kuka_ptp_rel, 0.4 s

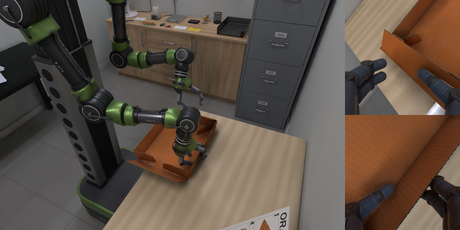R joints -14 16 78 -8 -105 -36, 570 -81 827, 29 33 -90, 60 67 43, 35, tips 0 -23 143, 12 33 147, -12 27 147. L joints 6 -14 118 34 -104 20, 458 157 906, 64 -25 -73, -71 -56 -43, 48, tips 0 32 146, 12 -33 147, -12 -33 147. Torso joints 683. Base. Camera 790 -667 1595, -37 67 -64, 89 45 -4

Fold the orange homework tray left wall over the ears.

R: PTP_REL {A1 0.09, A2 0.04, A3 -0.10, A4 0.32, A5 -0.09, A6 0.26}
R: GRIP(42.2)
R: SET_thumb({thumb_x 0.0, thumb_y -0.9, thumb_z -0.1})
R: SET_index({index_x 0.0, index_y 1.2, index_z 0.4})
L: PTP_REL {A1 2.73, A2 0.84, A3 -3.66, A4 9.04, A5 3.11, A6 11.85}
L: GRIP(54.7)
L: SET_thumb({thumb_x 0.0, thumb_y 0.9, thumb_z -0.4})
